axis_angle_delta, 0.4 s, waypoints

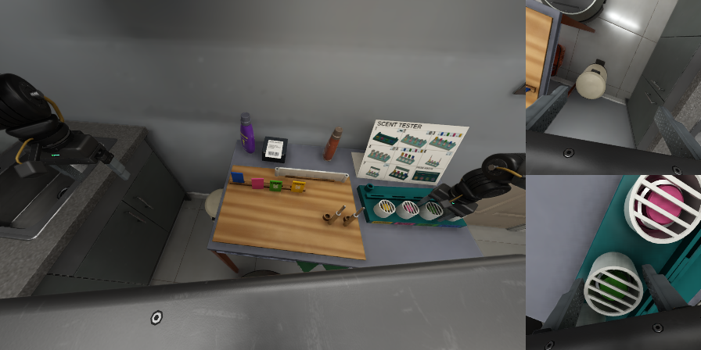R 355 -693 58, 0 0 -100, 84 54 0, 71. L 415 394 338, 0 0 -100, 4 100 0, 110. Base. Camera 123 -7 712, 57 -4 -82, -8 -100 0

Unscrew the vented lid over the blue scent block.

right position: -0.1 -0.7 5.5; rotation: -0.04 -0.05 -1.00 2.8
left position: -0.1 0.1 0.0
base: 0.0 0.0 0.0
